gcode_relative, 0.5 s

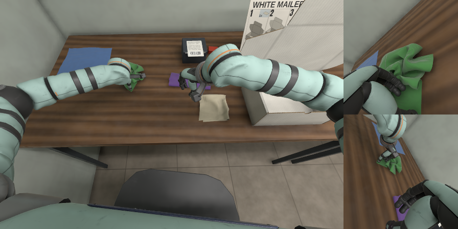R 450 -10 153, 0 0 -100, 76 65 0, 24, tips 13 21 104, 17 58 105, 4 57 105. L 564 262 17, -1 -1 -100, -88 -47 1, 36, tips 13 -15 104, 17 -64 105, 4 -63 105. Base. Head 6 54. Camera 131 8 565, 47 6 -88, 10 -100 -1

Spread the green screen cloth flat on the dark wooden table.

T1 G91 G1 X-0.4 Y-0.2 Z0.2
T2 G91 G1 X-0.5 Y-0.5 Z-7.9 A0.0 B0.0 C0.0 S36.2
T2 M100 (middle) 0.0 -1.1 0.8
